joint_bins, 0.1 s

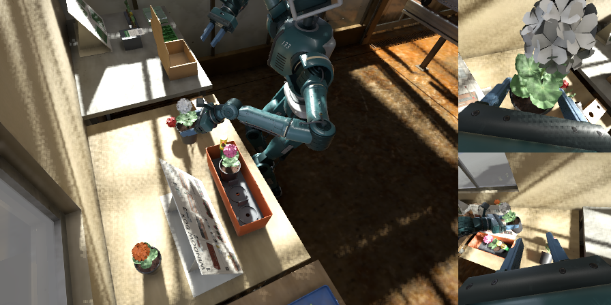R joints 140 24 -105 112 -93 43 62, 446 69 460, 63 55 -55, 66 -75 0, 46. L joints 110 80 -110 112 -105 37 22, 546 340 273, 76 -25 -59, -31 -95 0, 89. Torso joints 408. Base. Camera 504 1056 1045, -11 -59 -80, -99 11 5

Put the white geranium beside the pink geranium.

128 128 128 128 128 128 128 107 133 139 134 130 142 139 112 184 128 128 128 128
